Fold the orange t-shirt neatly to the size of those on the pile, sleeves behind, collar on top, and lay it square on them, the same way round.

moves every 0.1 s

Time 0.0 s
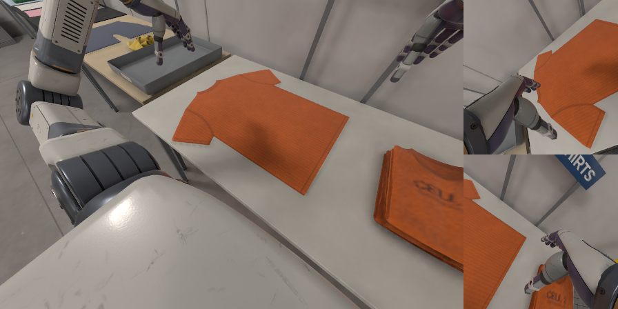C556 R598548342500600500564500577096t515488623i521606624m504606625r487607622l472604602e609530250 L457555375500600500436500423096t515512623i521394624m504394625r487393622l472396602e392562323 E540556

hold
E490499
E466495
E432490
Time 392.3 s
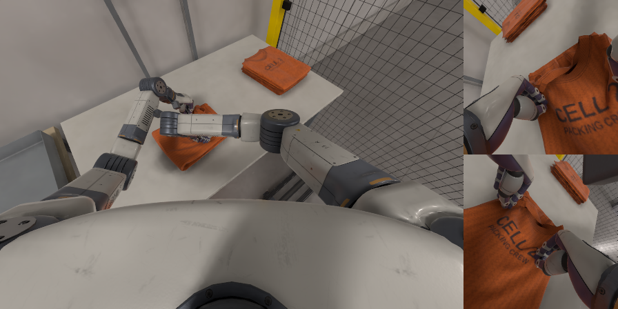C563 R462651344494599491558510581000t515541624i522551626m505550625r487551622l472553609e530588310 L445653381493599493431490428000t514459624i521449626m504451625r487449622l472447609e412611289 E500563

R516502514t502518493i498487495m500494498r500496500l500496500 L517501514
R516503514t504530486i497480491m500491496 L517501514
R517503514t505533483i498479490m500490495 L517502514t501495499i500506498r500504500l501504500
R518502514m501491495 L517502514t502482493i499513495m501504498
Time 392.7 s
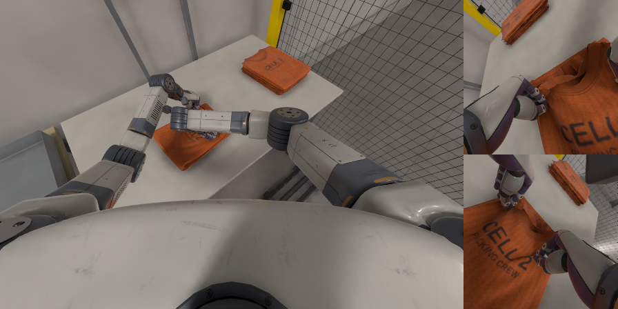C563 R469652350494599492558510581000t513546623i521549625m502547625r487547622l472549609e535588311 L452653386493599493431490428000t514458624i521450626m504451625r487451622l472449610e418609295 E500563

R518502515 L517501515t504470485i498520491m501507496
R518502515i497479490 L517501515t505467482i497521489m501508495
R517503513m500490495 L517501515m501508495
R516502512 L517502514t506471484
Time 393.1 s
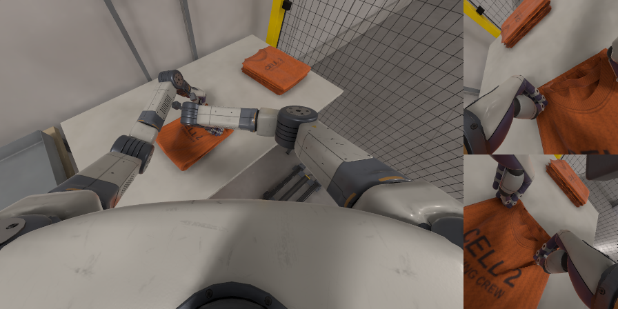C563 R476653355494599491558510581000t516546623i522550625m508548626r487547622l472549609e541588313 L459654392493599492431490428000t513453622i521451625m504450625r487453622l473451609e425606301 E500563

R515502512 L516502514i497520490m501509495
R514502511m497491494 L516502514
R515502511t504530483e511496504 L516502514t506472484
R514502511 L515501514
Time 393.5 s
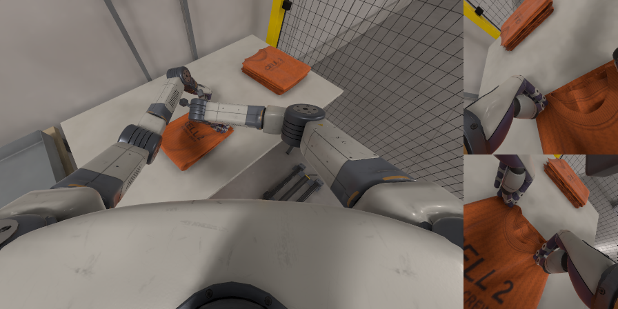C563 R482654360494599492558510581000t515546623i523549625m507547625r487547622l472549609e546587314 L465655398493599492431490428000t514453622i522451625m505450625r487453622l473451609e432600306 E500563

R516501512 L514501513i496520490
R516502511 L513500512
R519502512 L512500512
R522502512 L512500513
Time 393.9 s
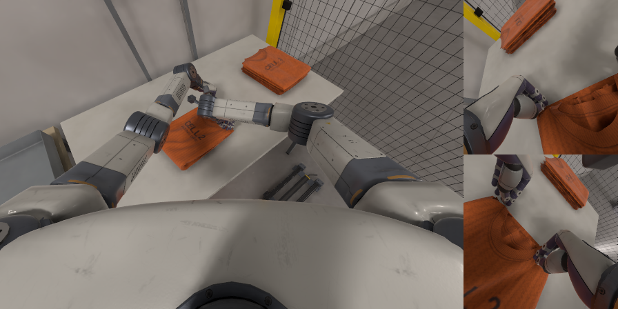C563 R489654365494599491558510581000t515546623i523549625m507547625r487547622l472549609e551587314 L470655403493599492431490428000t513453622i522451625m504450625r487453622l473451609e440593312 E500563

R524501512 L511499512
R525501511 L509498510
R524500510 L504496507
R521499508e518495501 L501494504t503491497i498507497m500504498r500496500l500496500
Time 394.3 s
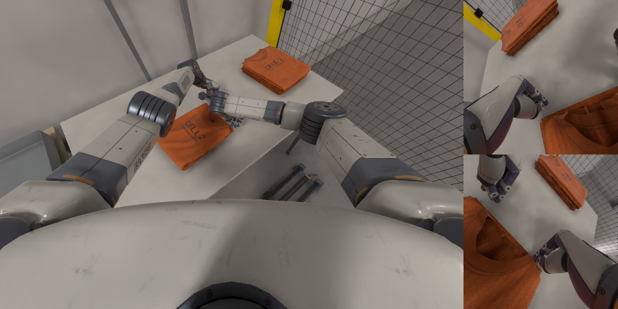C563 R498655369494599492558510581000t515546623i523549625m507548625r487547622l472549609e558586314 L473654406493599493431490428000t513453622i522451625m504450625r487453622l473451609e447581317 E500563

R518497506 L500490502
R516495504 L499487501t504485493i498510495m500505497
R511495503 L499490501t502489495i499508496m500503498r500499500
L499496500t502494497i500505498m500502499
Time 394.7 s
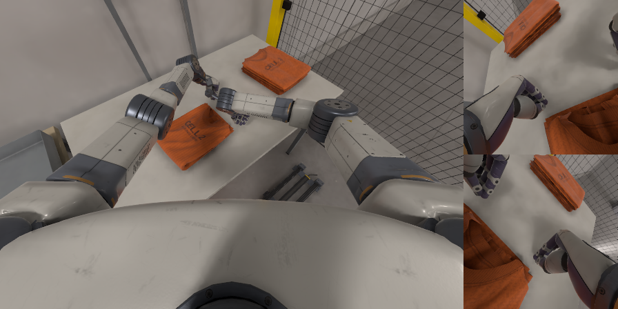C563 R504653371494599492558510581000t515546623i523549625m507548625r487547622l472549609e564584315 L473650407493599493431490428000t513454622i522449625m504449625r487449622l473447609e445583317 E500563

Rt501504499i498496498m497501499r500504500l500504500 Lt501501500i500502500m499500500
Rt500504498i498497498 L500500500t501502500
Rt500502499i499497499m497501500 Li500502499
Rt501509495i499492497m499498499
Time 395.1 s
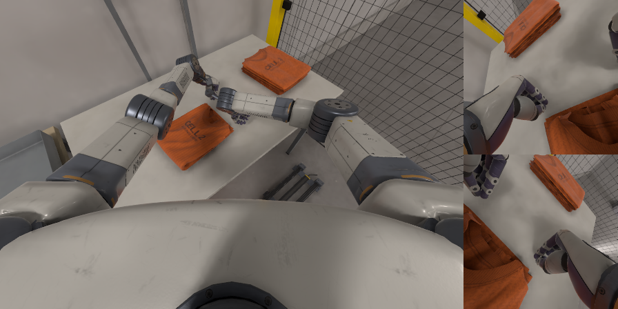C563 R504653371494599492558510581000t514546623i522552626m503550625r487551622l472553609e564584315 L473650407493599493431490428000t513456623i522449626m503449625r487449622l473447609e445583316 E500563

Rt501504498i500494498m500499500
R499495499t500498500i500500499m499504501r500505501l499504502 L499496499500500499500t500504501i500497501m500496501r500495501l498496501e492503499
R498487498501500499500t500480503i500518503m498520503r499520502l497516503 L497491498501500499500t500521503i501482503m499482503r499480502l495482503
R496483498502500499500t500466503i502535502m499538503r499530501l500528502 L495490496501500499500t500537502i501466502m500466502r499470501l498470501
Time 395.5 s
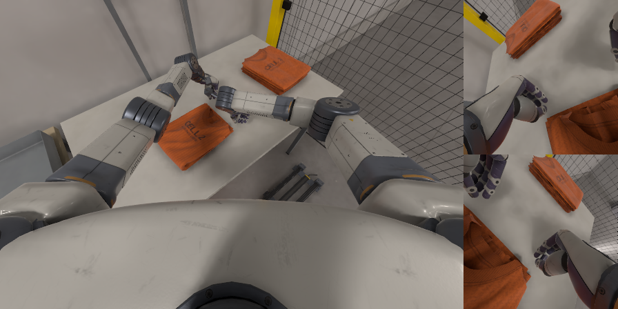C564 R504650370495600493558509581010t514536624i523561628m502561627r487563623l470563612e564584315 L473647407493600494431491428014t514468625i523439628m502439627r487437624l469436612e442585316 E500563

R494485497t500460501i500532501m500531501r501530499l500530499 L494492495501500499500t501536500i500468500m501465499r501470499l500471499
R493490496501500499500i499519498m502517498l503522496 L493494494501500498500i498482498m502477497l504479496
R491495494501499499500i498510497m502509497r501512498 L492498492i498490498r501489498l502489497
R488498492501499499500t500496499l501507498 L489500490501501499500r500494499l502495498
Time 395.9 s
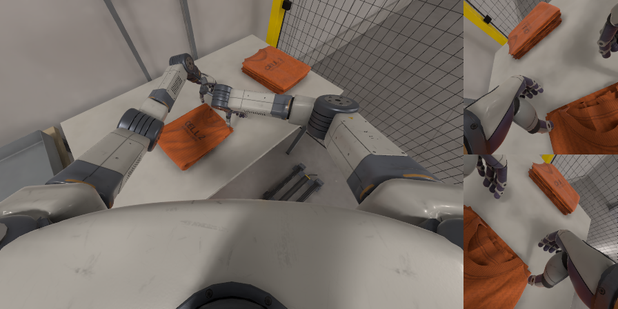C563 R501646368496600494557507582071t514503624i522589626m503588626r488589622l473587610e563582316 L470645404495600495431493428072t515497624i522412626m504409625r488411622l472409609e436591312 E500563

R485499490501500499500t501499500 L487500489501501499500i499496499
R483499488502500499500t501500500 L485500488501501499500t500499500i499499499
R482499488502500499500t501501501i499499500e486500501 L484500487501501498500
R482499488i499499500e486499501 L485500487
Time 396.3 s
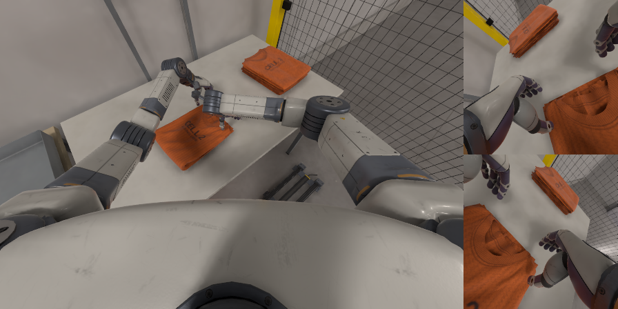C563 R494646364497600497558504582073t515503624i521591626m504591626r488591621l473591609e559583316 L464645399497600497430496429073t514497624i521410625m504409625r488409621l473408608e428598307 E500563

R484499489501500499500t500501500 L486500488501500499500
R486500490501500499500 L488500490501500499500
R489500492501500499500 L490501491501501499500
R492500495501500499500 L493501494501501499500
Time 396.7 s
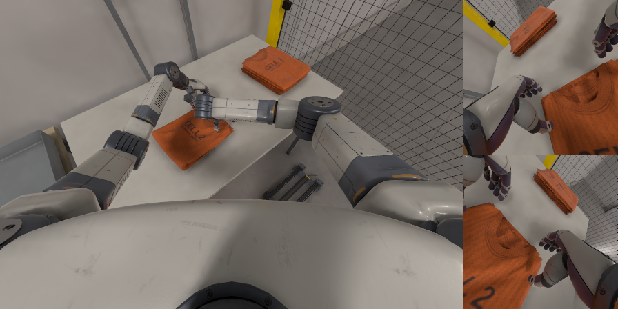C563 R488646360499600498558502582072t515504624i521590625m504591626r488591621l473591609e554583316 L459646395498600499429498430072t514497624i521410625m504409625r488409621l473408608e422602302 E500563

R495501497501500499500 L495502496
R496503498 L496503497500500499500
R496504498 L497504497
R496505498501500500500 L497505498501500499500
